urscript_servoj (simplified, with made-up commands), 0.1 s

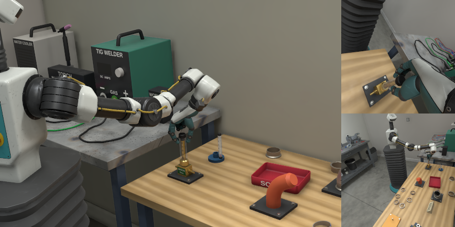R joints 59 19 41 46 -114 -104, 549 -321 154, 1 0 -100, -19 98 0, 23, tips 17 27 124, 25 65 126, 6 67 125, -10 44 55, -22 42 51. Torso joints 453. Base. Camera -1141 -976 916, 87 36 -34, 35 -93 -8
servoj([1.0272, 0.3260, 0.7186, 0.8044, -1.9829, -1.8209])
rq_move(193)
set_thumb([0.017, 0.027, 0.124])
set_index([0.025, 0.065, 0.126])
set_middle([0.006, 0.067, 0.125])
set_ring([-0.010, 0.044, 0.055])
set_little([-0.022, 0.042, 0.051])
set_torso([0.453])
set_base([0.000, 0.000, 0.0000])

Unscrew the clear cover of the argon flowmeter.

servoj([0.9400, 0.3539, 0.8802, 0.8831, -1.9600, -1.6356])
rq_move(182)
set_thumb([0.017, 0.026, 0.124])
set_index([0.025, 0.068, 0.126])
set_middle([0.006, 0.069, 0.125])
set_base([0.000, 0.000, -0.0001])
